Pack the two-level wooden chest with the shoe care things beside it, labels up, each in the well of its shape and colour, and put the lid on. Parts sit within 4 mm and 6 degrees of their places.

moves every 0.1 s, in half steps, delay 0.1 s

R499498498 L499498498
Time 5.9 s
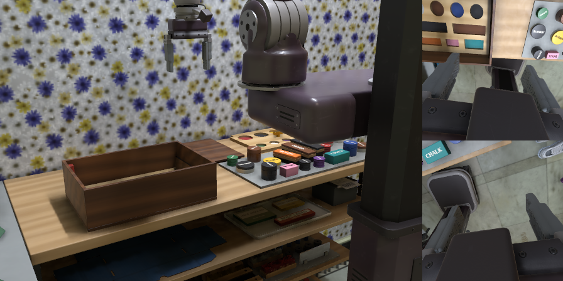C517 R647552577500600500592499540094e631443532 L485539540500600500592500540094e511439490

B500500503
B500500509
B500501519
B500502529
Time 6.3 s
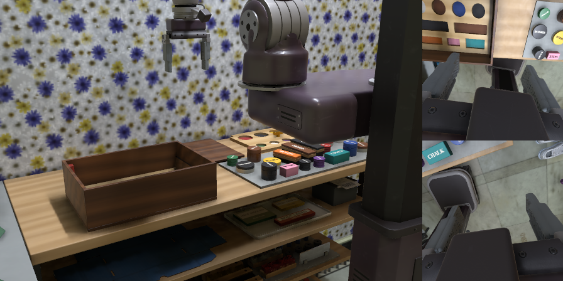C517 R644552579500600500590500543094e628443534 L483539537500600500590500543094e510439488

L498500496 B500502537
B500502546
B499502554
R501498497 B499502561
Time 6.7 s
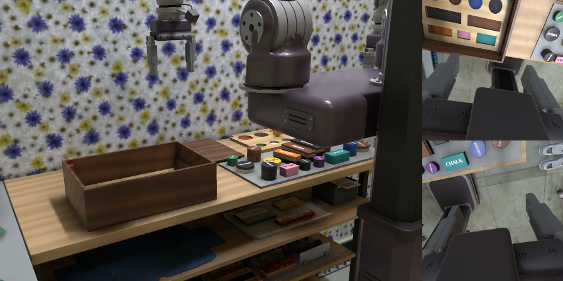C517 R623552587500600500582500557094e617443539 L471539520500600500582500557094e506439478

B500503566
B500503571
B499503576
B499504579
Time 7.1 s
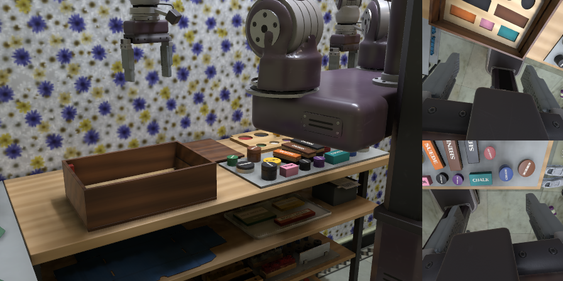C517 R597552593500600500570500571094e598443545 L460539498500600500570500571094e503440461

B500504580
B500503580
B499503580
B499504578
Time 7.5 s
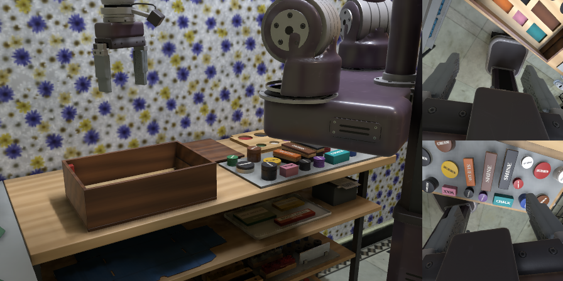C517 R563552592500600500551499586094e576443546 L453539467500600500551500586094e504439442

B499503575
B500503571
B500503566
B500503559
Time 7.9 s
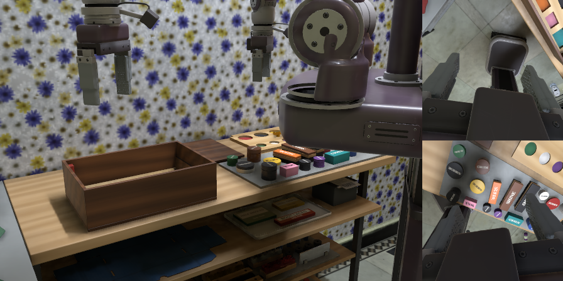C517 R534551584500600500531499595094e556443542 L454539439500600500531500595094e508439425

B499502552
B499502545
B500502536
B500501527
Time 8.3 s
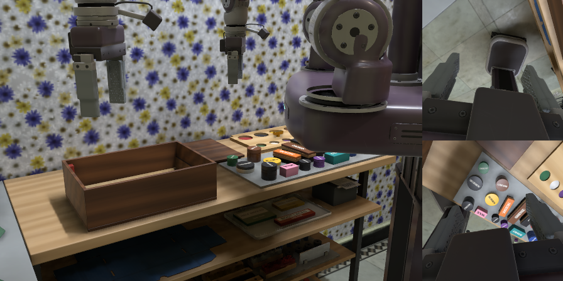C517 R516551576500600501517499599094e544443538 L457539421500600500517500599094e513439415

B500500518
B500500508
hold
hold
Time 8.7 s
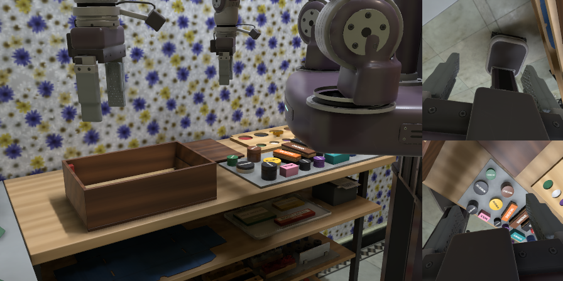C517 R512552574500600500514500599094e541443537 L458539417500600500514500599094e514439413

L504498498
hold
hold
R522506511500506500468
R546514523501514502500
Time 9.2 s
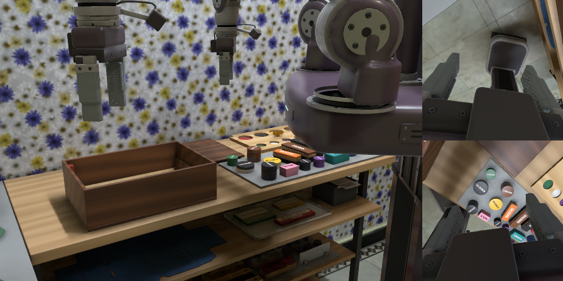C517 R514552575500600501516499599083e542444537 L458539417500600500514500599094e514439413

R572522536501524502500
R592528548503534501500
R604532553504542500500
R609532554505546502500
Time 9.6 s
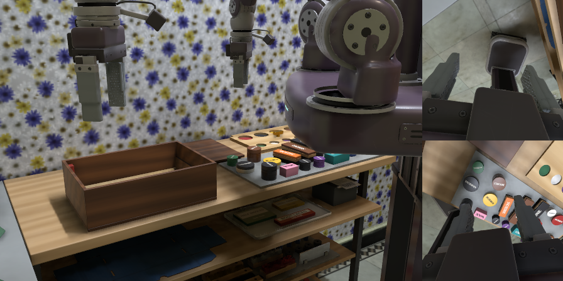C517 R529557584499600501535499594062e550446545 L459539417500600500514500599094e514439413

R610534556505550502500
R610534556507554501500
R609534559509558500500
R609534557509558500500
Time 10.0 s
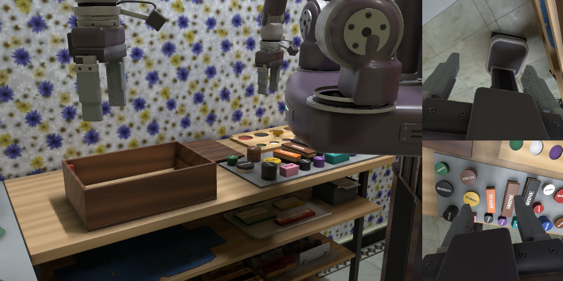C517 R552565596498600506568497574062e561452555 L459539417500600500514500599094e514439413

R608534555509558500500
R609532557509558500500
R610532556509556500500
R611534558510556501500
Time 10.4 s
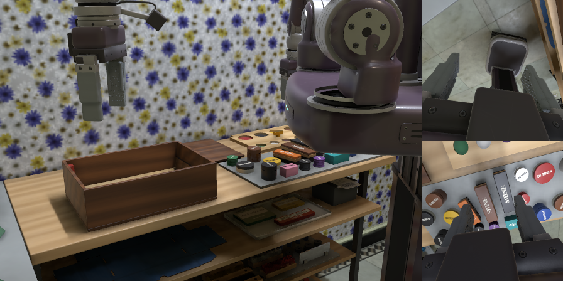C517 R576573609500599511592496538062e574461563 L459539417500600500514500599094e514439413

R609538559510554501500
R609542557510552501500
R605546554511546503500
R601554552509542504500
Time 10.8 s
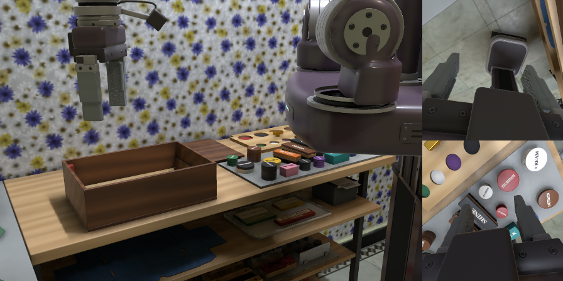C517 R599582622503599516600497499062e587475570 L459539417500600500514500599094e514439413

R591564546508534502500
R576570538507526501500
R548564526504516500500
R523550513504508498500
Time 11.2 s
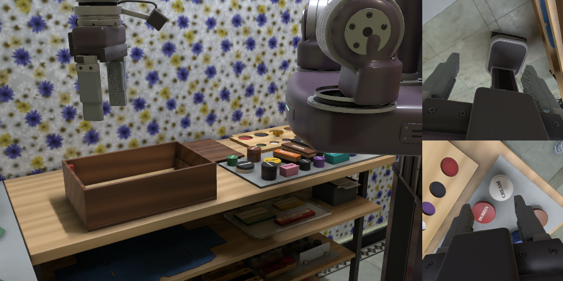C517 R617597631504598519597501476062e596494574 L459539417500600500514500599094e514439413

R508528502
hold
hold
hold
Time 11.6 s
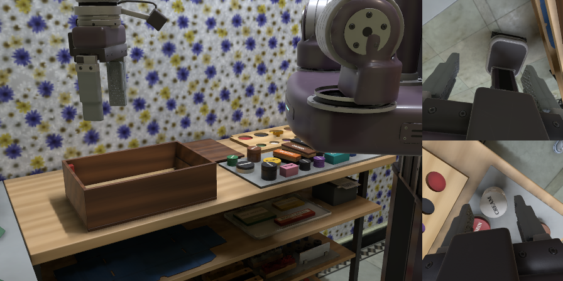C517 R619602632505598520597500474062e597497575 L459539417500600500514500599094e514439413

R500498500
hold
hold
R500496500
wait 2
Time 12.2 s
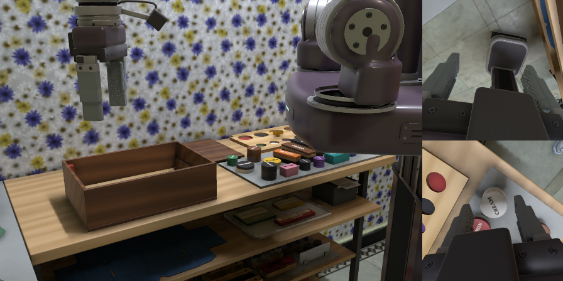C517 R619602633505598520597500474062e597497575 L459539417500600500514500599094e514439413

hold
R500514496500514500500
R501530493500524500500
R499534494500518500500
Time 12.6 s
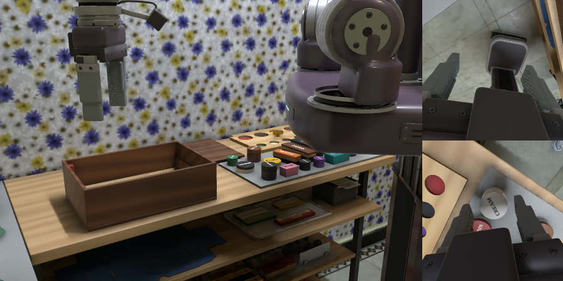C517 R619605632507598519594500466062e596500575 L459539417500600500514500599094e514439413

R500530496
R501520497
R499510498
R499502498
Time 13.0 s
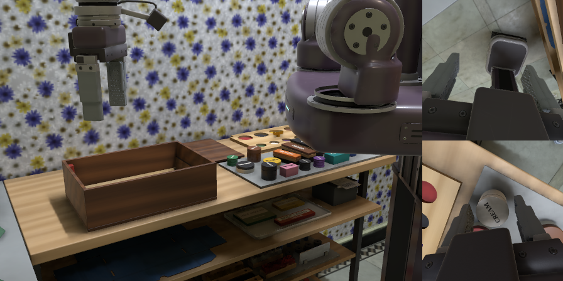C517 R619610632507598519593500463062e596505576 L459539417500600500514500599094e514439413

hold
R501498497500500500469
hold
hold
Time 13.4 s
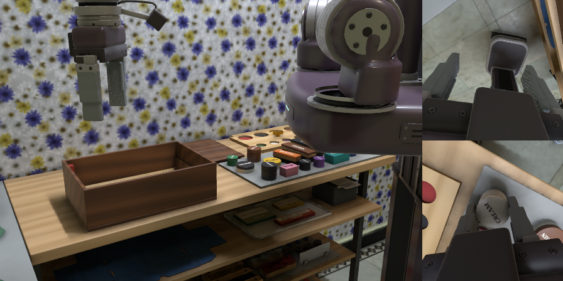C517 R619610632508598519593500463045e596505575 L459539417500600500514500599094e514439413

hold
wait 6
R498474496
R492452493
R468436479500494500500
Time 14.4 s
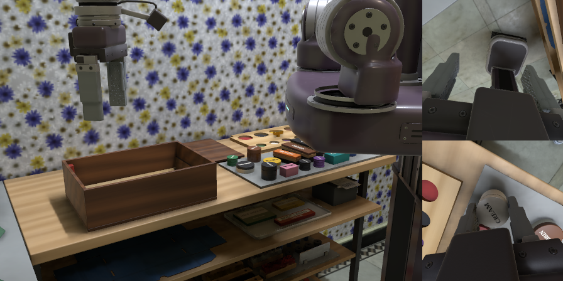C517 R618606632508598519593500463045e596499575 L459539417500600500514500599094e514439413

R440432460500490500500
R411440446500484500500
R395454437498480501500
R387468432496478502500
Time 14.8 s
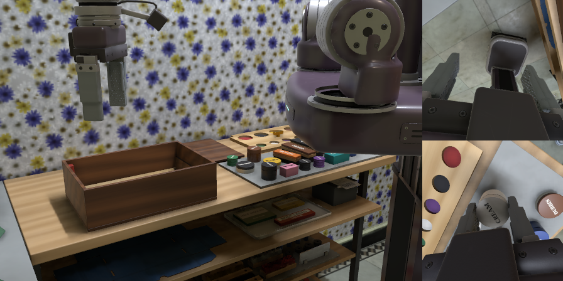C517 R601593621506598521596500473045e586480571 L459539417500600500514500599094e514439413

R385476431496476502500
R384480429498474501500
R384484429498472501500
R384486429499470503500
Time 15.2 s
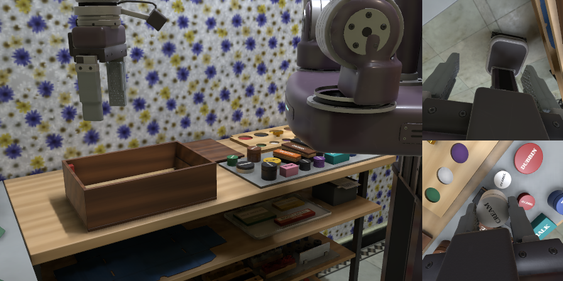C517 R576589607502598521600500492045e572469566 L459539417500600500514500599094e514439413

R384486429498470501500
R381486428498470501500
R378484430499468503500
R377484428497466504500e419480464 Le500502500
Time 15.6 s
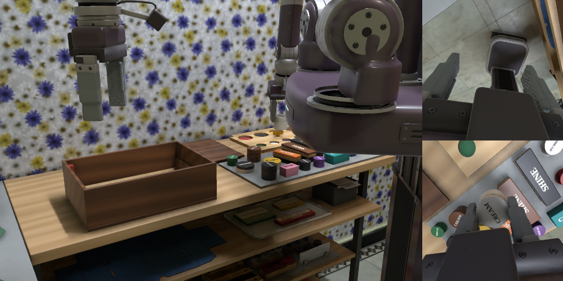C517 R551587592497598521599500515045e557464560 L459539417500600500514500599094e514439413

R377484428497466504500
R378484427497466504500
R379486425497466504500
R380486426497466504500
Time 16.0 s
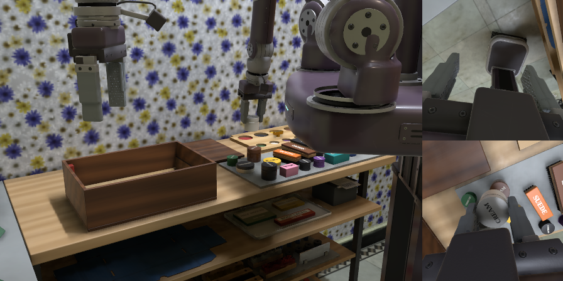C517 R522583575490598517591502542045e540460551 L459539417500600500514500599094e514440413

R382488425497466504500
R381486424499466503500
R382486421498464501500
R380486422498466501500e445506437 Le500498500
